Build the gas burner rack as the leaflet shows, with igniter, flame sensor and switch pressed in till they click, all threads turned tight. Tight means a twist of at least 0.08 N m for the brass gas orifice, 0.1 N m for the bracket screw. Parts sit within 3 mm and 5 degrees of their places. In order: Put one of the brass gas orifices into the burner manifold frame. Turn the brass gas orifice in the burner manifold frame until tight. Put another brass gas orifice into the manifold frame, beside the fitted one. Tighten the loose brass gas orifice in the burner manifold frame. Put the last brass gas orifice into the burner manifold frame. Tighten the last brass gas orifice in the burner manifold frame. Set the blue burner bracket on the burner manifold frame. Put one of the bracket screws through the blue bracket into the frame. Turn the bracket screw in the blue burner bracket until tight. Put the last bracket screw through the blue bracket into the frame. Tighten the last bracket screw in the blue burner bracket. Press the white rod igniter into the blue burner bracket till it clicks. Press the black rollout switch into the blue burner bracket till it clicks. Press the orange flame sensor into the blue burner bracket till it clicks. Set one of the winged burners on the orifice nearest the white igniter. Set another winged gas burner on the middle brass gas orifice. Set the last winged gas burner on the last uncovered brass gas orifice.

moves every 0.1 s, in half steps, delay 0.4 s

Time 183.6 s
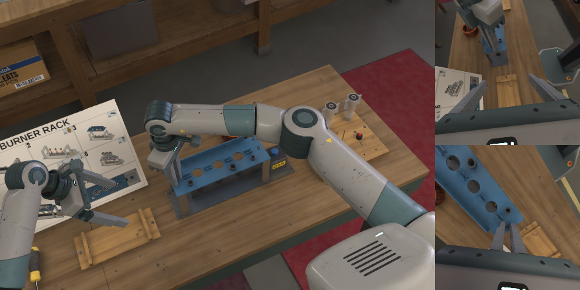C552 R461761423500600500466500406015e545697411 L427745395551583523541500409120e394716299

R504498499500534500500
R504498499500580500500
R504498499500620500500
R504498499500642500500
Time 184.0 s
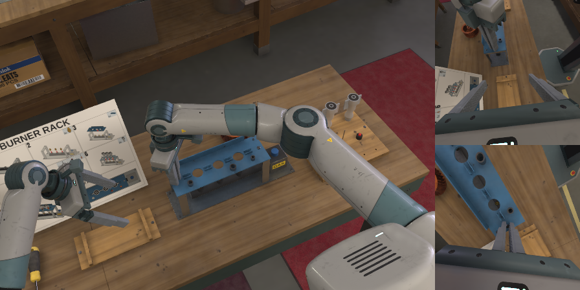C552 R461761422500600500474500404009e546697411 L427745395551583523541500409120e394716299

R504498499500648500500e491510495
R504498499500650500500
R504498499500650500500
R504498499500650500500
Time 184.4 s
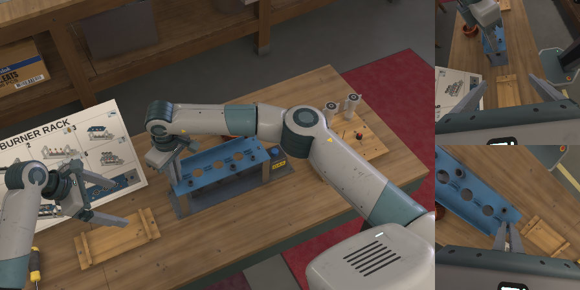C552 R461761422500600500435500424009e546697411 L427745395551583523541500409120e394716299

R504498499500650500500
R504498499500652500500
R506498499500652500500
R506498499500652500500
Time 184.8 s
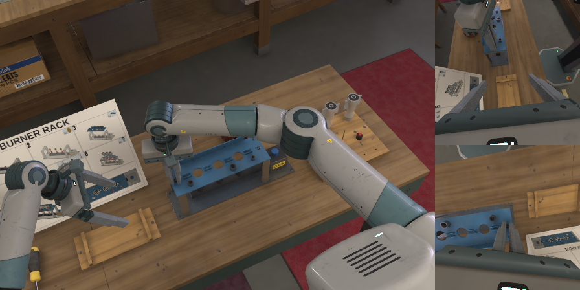C552 R460761422500600500400500499009e546698411 L427745395551583523541500409120e394716299

R506498499500650500500
R506500499500650500500
R506500499500650500500
R506500499500650500500
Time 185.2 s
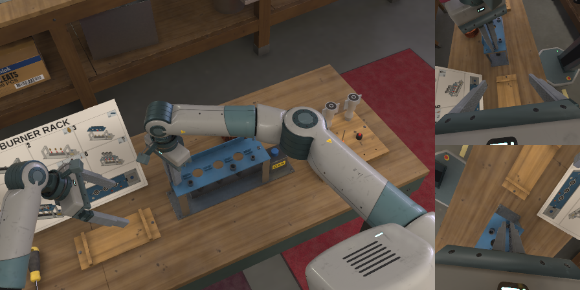C552 R460761422500600500433500575009e545698411 L427745395551583523541500409120e394716299

R506500499498650500500
R506500499498650500500
R506500497498652500500e491512495 Le501500506
R506500497500652498500
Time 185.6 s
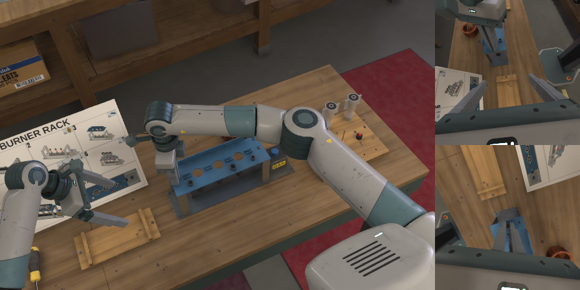C552 R460761423500600500512500599009e546698411 L427745395551583523541500409120e394716299

R506500497500650498500
R506500497500650500500
R506500497500650500500
R506500497500650500500
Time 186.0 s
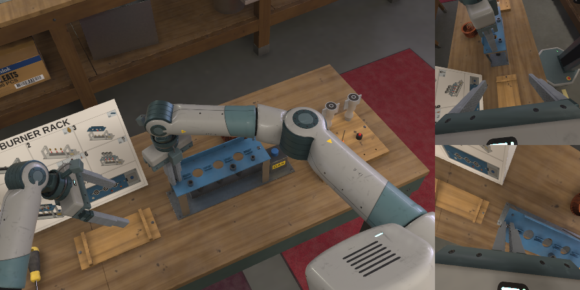C552 R460761423499600500583501556009e546698411 L427745395551583523541500409120e394716299

R506500497498650500500
R504500497498650500500
R504500497498650500500
R504500497500630498500
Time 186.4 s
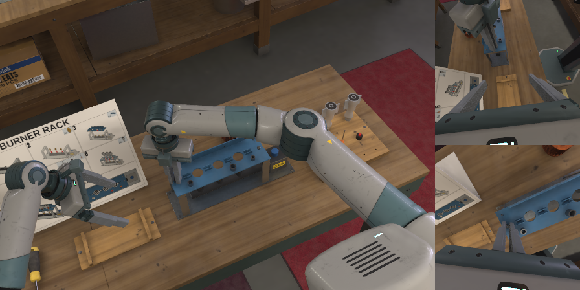C552 R460761423500600500597500475009e546699411 L427745395551583523541500409120e394716299

R504500497500586498500
hold
hold
hold
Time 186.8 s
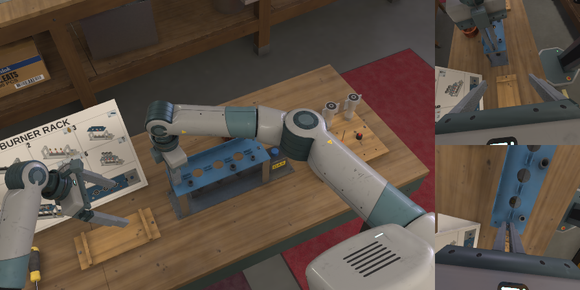C552 R461761423499600500545500411009e546699411 L427745395551583523541500409120e394716299

hold
R504500497500500500510
R504500497500498500506
hold
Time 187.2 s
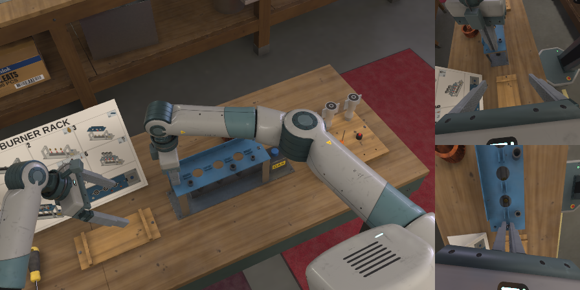C552 R461761423500600500519500402009e545699411 L427745395551583523541500409120e394716299

hold
R504496499500494502500
R504496499500458502500
R504496499500412500500
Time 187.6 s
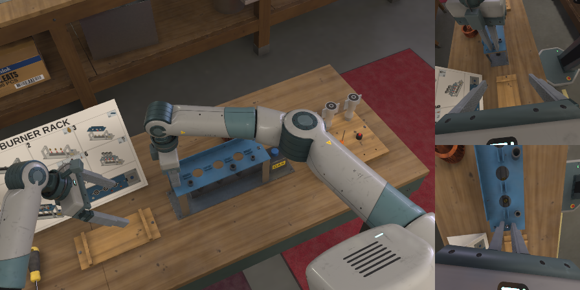C552 R461761422500600500519500402015e545699411 L427745395551583523541500409120e394716299

R502498498500374500500
R502498498500358500500
R502498498500352500500
R504498499500350500500
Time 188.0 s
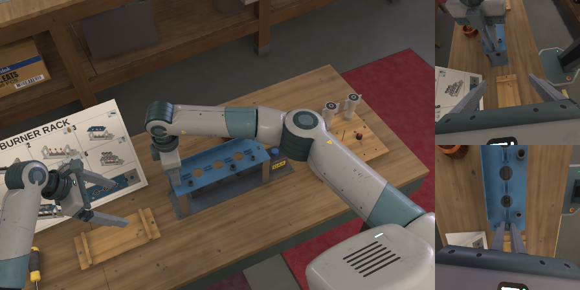C552 R461761423500600500531500405015e546699411 L427745395551583523541500409120e394716299

R504498499500350500500
R504498499500350500500
R502498500500350502500
R502498498500350502500
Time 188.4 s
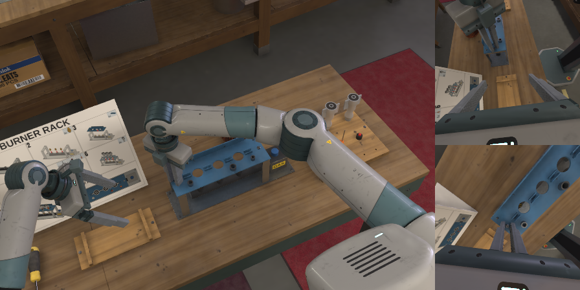C552 R461761422500600500589500455015e545699411 L427745395551583523541500409120e394716299

R502498498500350500500
R504496497500350500500
R504496497500348500500
R504498499500348500500
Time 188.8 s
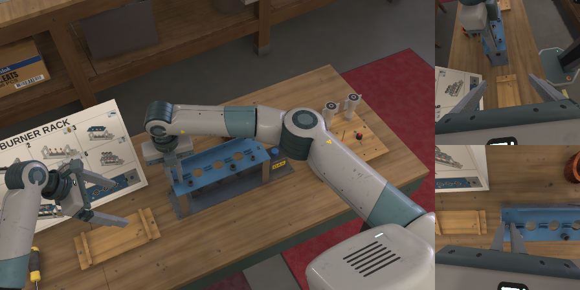C552 R461761423500600500593500537015e545698411 L427745395551583523541500409120e394716299

R504498499500350500500
R504498499500350500500
R502498500500350500500
R502498500500350500500
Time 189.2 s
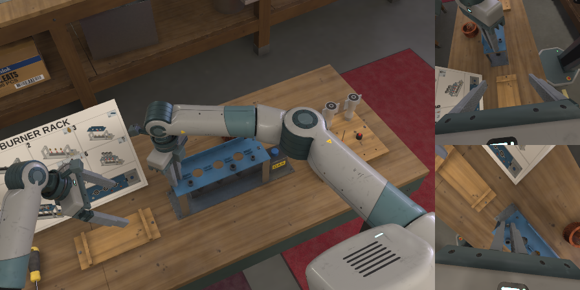C552 R461761422500600500533500594015e545698411 L427745395551583523541500409120e394716299

R502498500500350500500
R504498497500350500500
R504498497500354500500
R504498497500392500500
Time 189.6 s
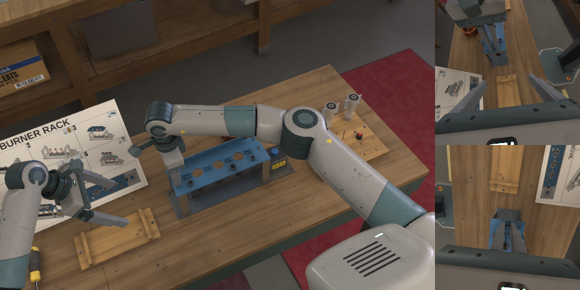C552 R461761423500600500451500587015e545697411 L427745395551583523541500409120e394716299

R504496499500438500485
hold
hold
hold
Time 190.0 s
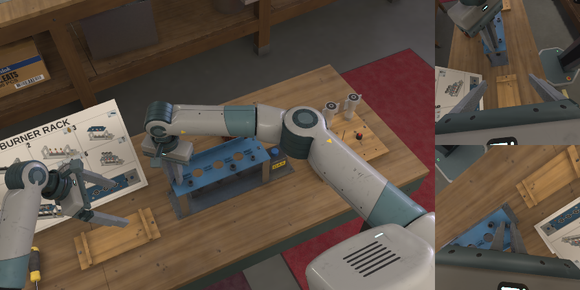C552 R461761423500600500402500522015e545697411 L427745395551583523541500409120e394716299

R504498499500506500500
R504498499500544500500
R504498499500590500500
R504498499500626500500
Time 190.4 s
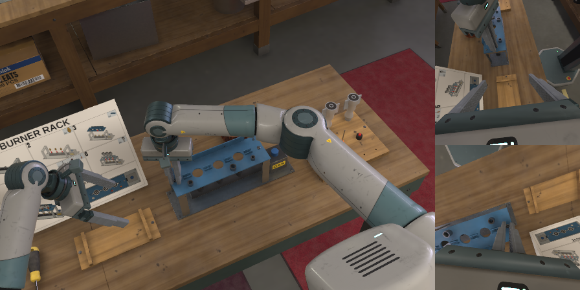C552 R460761423500600500400500504010e545697411 L427745395551583523541500409120e394716299

R504498499500642500500e493510495
R504496499500648500500
R504496499500650500500
R506496499500650500500
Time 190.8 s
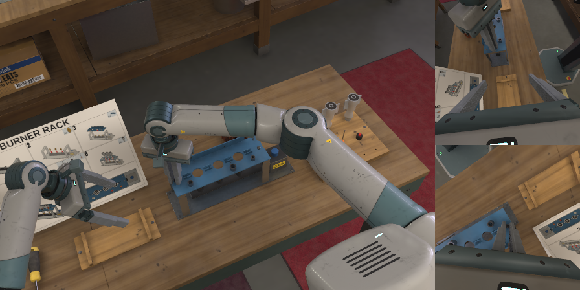C552 R460761423500600500405500532010e545697411 L427745395551583523541500409120e394716299

R506496499500650500500
R506496499500650500500
R506496499500652500500
R504496499500652500500
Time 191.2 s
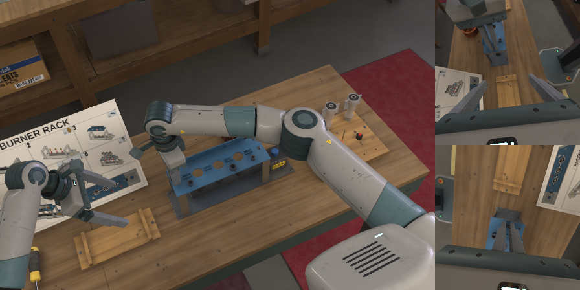C552 R460761423500600500460500592010e545698411 L427745395551583523541500409120e394716299

R504496499500650500500
R504496499500650500500
R504496499500650500500e491510495
R504496499500652500500
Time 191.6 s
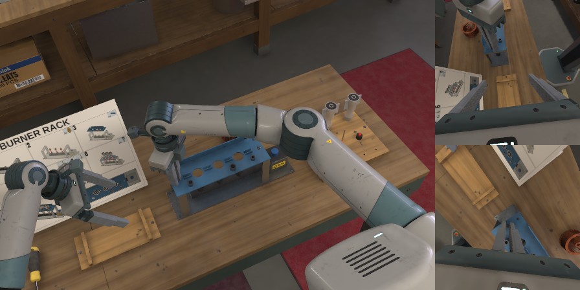C552 R460761423500600500543500590010e546698411 L427745395551583523541500409120e394716299

R506498499500652500500
R506498499500652500500
R506498497500650498500
R504498497500650498500
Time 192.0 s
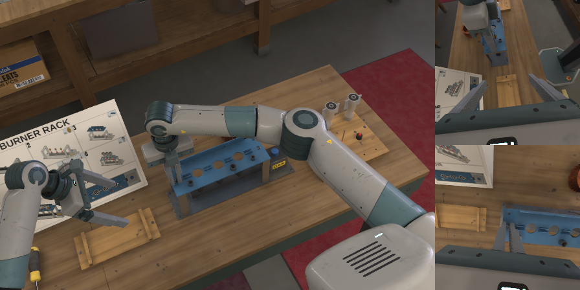C552 R460761423500600500596501528010e546699411 L427745395551583523541500409120e394716299

R504498497500650498500
R504498497500646500500
R504498497500608500500
R504498497500562500500
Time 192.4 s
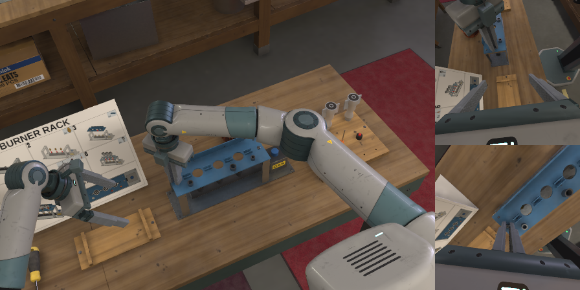C552 R461761423500600500584500446009e546700411 L427745395551583523541500409120e394715299

R504498497500526500500
hold
hold
hold
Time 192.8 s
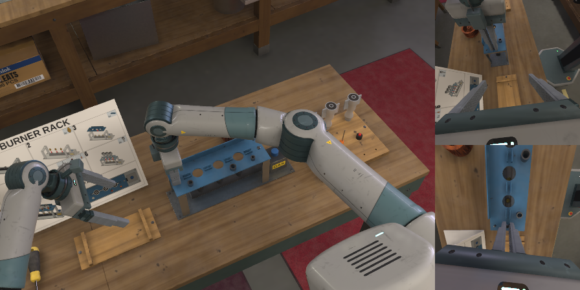C552 R461761423500600500526500403009e545700411 L427745395551583523541500409120e394715299

hold
R502498498500500500510
R502498498500500500508
hold
R504498499
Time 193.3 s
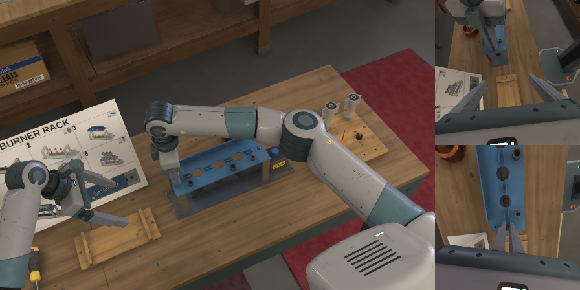C552 R461761423500600500520500402009e545700411 L427745395551583523541500409120e394715299

hold
hold
R504472499502490502500
R511448502505480505500
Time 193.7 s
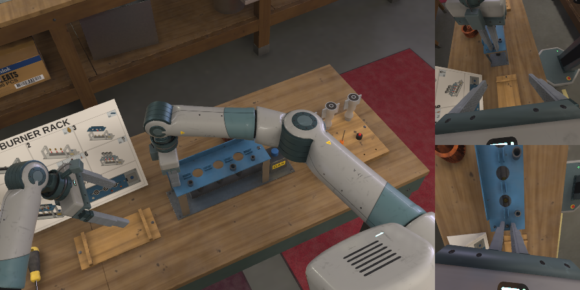C552 R460761422500600500520500402017e545700411 L427745395551583523541500409120e394715299

R540434512511462506500
R578440520515450508500
R619460531519442505500
R646478537521440505500
R661492541521438503500
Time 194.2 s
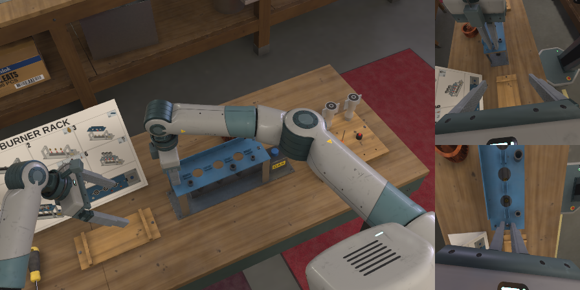C552 R461758423500600501524501403017e546698411 L427745395551583523541500409120e394715299

R665496540520438501500
R667498540522438498500
R667500540524438496500
R667500542525440494500
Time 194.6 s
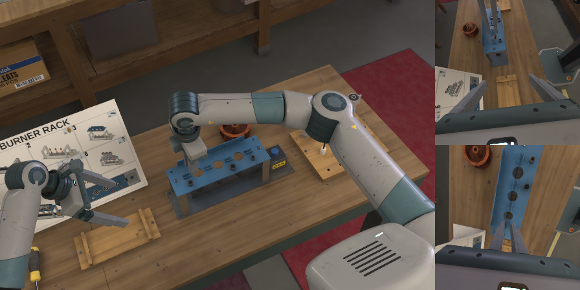C552 R476750427494599511551512415017e565694421 L427745395551583523541500409120e394715299

R667498542525440494500
R667498542525440492500
R665500542527442492517
R663508543529442489500
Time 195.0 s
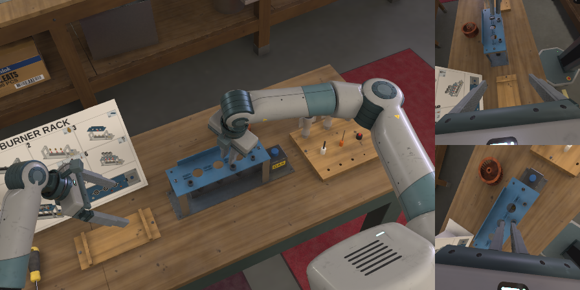C552 R502750434488597521577522440017e595694429 L427745395551583523541500409120e394715299

R661520545530442487500
R656538548532442485500e672524436
R650552551532442485500e662524423
R640568552532444483500
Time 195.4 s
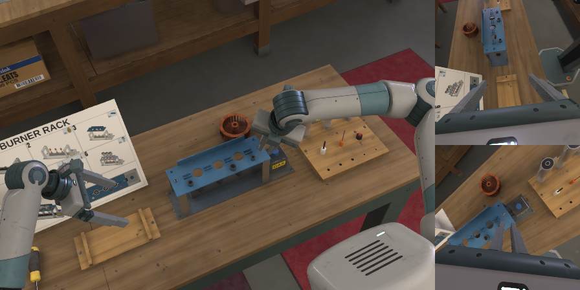C552 R529750442482594530593526473029e626696428 L427745395551583523541500409120e394715299

R630576552532446483500
R611580547532452483500
R589580536530458485500
R556568523524466488500
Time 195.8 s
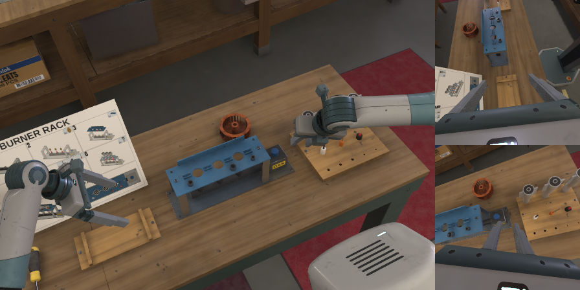C552 R555755450477589540597521509034e655699418 L427745395551583523541500409120e394715299

R532556513517476491500
R513534504509486494500
hold
hold
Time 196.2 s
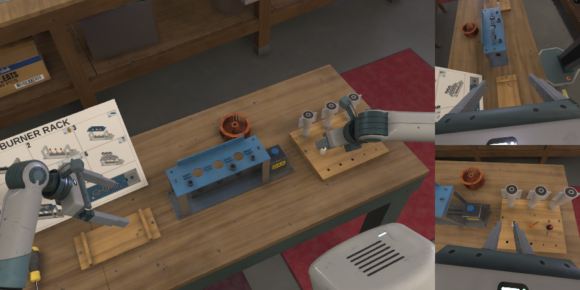C552 R574768458473583548592508539034e674705405 L427745395551583523541500409120e394716299

hold
hold
hold
hold
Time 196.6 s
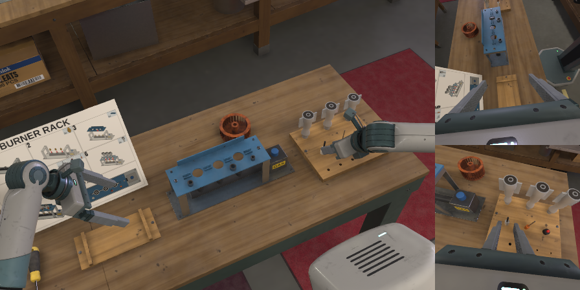C552 R578776460471581551587501549034e678708401 L427745395551583523541500409120e394716299

R498498498
hold
R498498498
hold
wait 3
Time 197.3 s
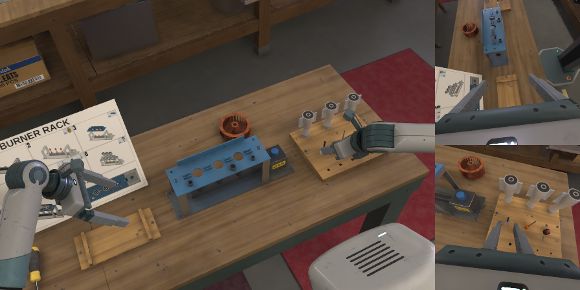C552 R578776459471581551587501549034e678708401 L427745395551583523541500409120e394716299

hold
R495510507e485498510 Le502496502
R488524516
R485536523
R484540525
R487534522
R488526516
R493514509502500500500
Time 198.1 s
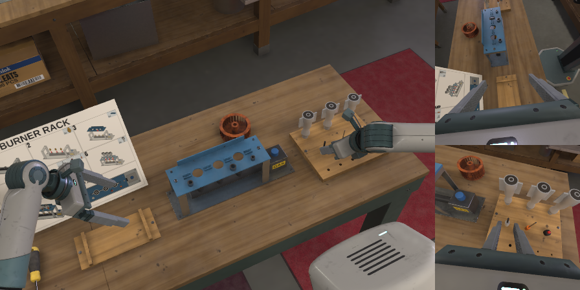C552 R577777461471581551587500549034e677707402 L427745395551583523541500409120e394715299

R499506504
hold
hold
hold
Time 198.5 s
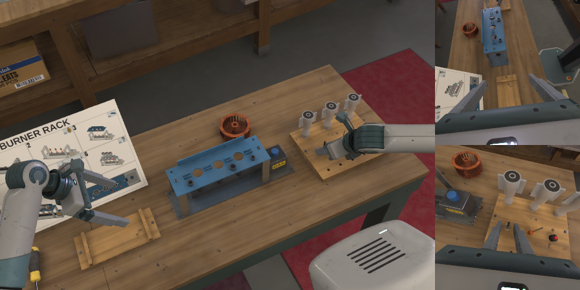C552 R574783465471581551587501549034e673710405 L427745396551583523541500409120e394715299

R500498498500500500466
hold
hold
hold
hold
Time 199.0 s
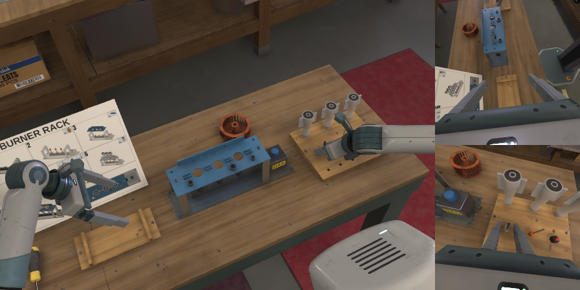C552 R574784465471581551587500549034e673711405 L427745395551583523541500409120e394715299

hold
R502472498
R499446496
R491414491
R475396484e488460514
R450386470
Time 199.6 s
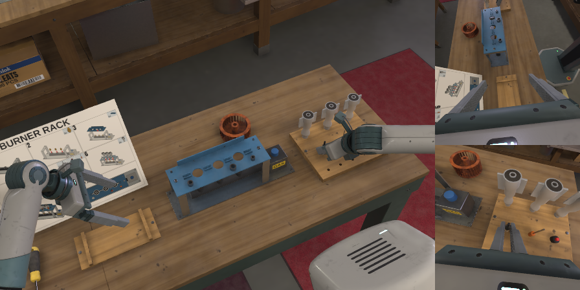C552 R574784465471581551587500549015e673711405 L427745395551583523541500409120e394715299

R424382456
R404386445
R393392438e405458564
R382404436e387458567
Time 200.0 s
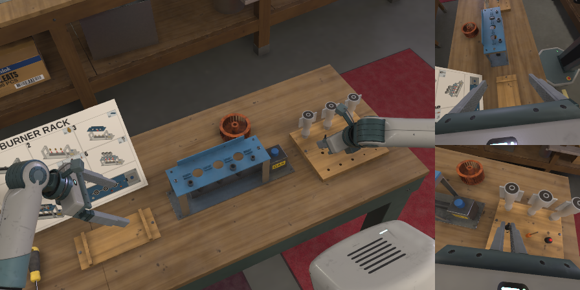C552 R573774464471581551587500549015e673707406 L427745395551583523541500409120e394715299

R374418433e367456568 Le500498502
R364438435e350462565
R356458436e337470559
R350476437e330478550
